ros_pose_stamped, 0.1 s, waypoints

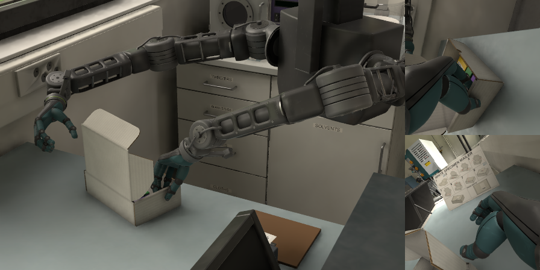R 707 -324 157, -7 90 -43, 100 8 -1, 54, tips 15 12 124, 21 82 125, 4 81 125, -12 82 121. L 558 -54 53, 47 4 -88, 7 99 8, 3, tips 16 -35 124, 21 -54 126, 3 -52 124, -13 -50 122. Base. Camera 1294 1048 859, -55 -71 -43, -79 62 -1
right_pose: {position: {x: 0.7070, y: -0.3238, z: 0.1571}, orientation: {x: -0.576, y: -0.619, z: -0.360, w: 0.395}}
right_gripper: {position: 0.0545}
right_thumb: {thumb_x: 0.0153, thumb_y: 0.0121, thumb_z: 0.1241}
right_index: {index_x: 0.0206, index_y: 0.0818, index_z: 0.1249}
right_middle: {middle_x: 0.0042, middle_y: 0.0814, middle_z: 0.1252}
right_ring: {ring_x: -0.0124, ring_y: 0.0821, ring_z: 0.1212}
left_pose: {position: {x: 0.5579, y: -0.0541, z: 0.0526}, orientation: {x: 0.044, y: 0.969, z: 0.032, w: 0.241}}
left_gripper: {position: 0.0031}
left_thumb: {thumb_x: 0.0157, thumb_y: -0.0348, thumb_z: 0.1242}
left_index: {index_x: 0.0209, index_y: -0.0539, index_z: 0.1257}
left_middle: {middle_x: 0.0029, middle_y: -0.0519, middle_z: 0.1241}
left_ring: {ring_x: -0.0128, ring_y: -0.0497, ring_z: 0.1217}
base: {forward: 0.0000, left: 0.0000, turn_left: 0.000}

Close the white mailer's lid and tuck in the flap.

right_pose: {position: {x: 0.7043, y: -0.3094, z: 0.1570}, orientation: {x: -0.578, y: -0.616, z: -0.364, w: 0.393}}
right_gripper: {position: 0.0549}
right_middle: {middle_x: 0.0045, middle_y: 0.0812, middle_z: 0.1250}
left_pose: {position: {x: 0.5568, y: -0.0539, z: 0.0442}, orientation: {x: 0.043, y: 0.969, z: 0.031, w: 0.240}}
left_gripper: {position: 0.0000}
left_thumb: {thumb_x: 0.0198, thumb_y: -0.0689, thumb_z: 0.1082}
left_index: {index_x: 0.0193, index_y: -0.0327, index_z: 0.1157}
left_middle: {middle_x: 0.0042, middle_y: -0.0441, middle_z: 0.1200}
left_ring: {ring_x: -0.0119, ring_y: -0.0456, ring_z: 0.1198}
